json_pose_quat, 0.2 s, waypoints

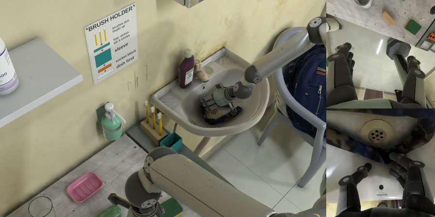R 641 -339 19, 63 -15 -76, 24 97 0, 43, tips 0 -31 145, 23 29 147, 0 29 147, -23 29 147. L 460 446 338, 0 0 -100, 0 -100 0, 126, tips 0 76 145, 23 -74 147, 0 -74 147, -23 -74 147. Base. Camera 233 755 1259, 34 -57 -75, -85 -53 1
{"right": {"position": [0.641, -0.339, 0.019], "rotation": [0.342, 0.114, 0.932, -0.040], "gripper": 0.043, "thumb": [0.000, -0.031, 0.145], "index": [0.023, 0.029, 0.147], "middle": [0.000, 0.029, 0.147], "ring": [-0.023, 0.029, 0.147]}, "left": {"position": [0.460, 0.446, 0.338], "rotation": [0.001, 1.000, 0.000, -0.001], "gripper": 0.126, "thumb": [0.000, 0.076, 0.145], "index": [0.023, -0.074, 0.147], "middle": [0.000, -0.074, 0.147], "ring": [-0.023, -0.074, 0.147]}, "base": [0.000, 0.000, 0.000]}

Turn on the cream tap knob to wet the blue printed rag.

{"right": {"position": [0.640, -0.339, 0.020], "thumb": [0.000, -0.032, 0.146], "middle": [0.000, 0.030, 0.147]}, "left": {"rotation": [0.000, 1.000, 0.000, -0.001]}}
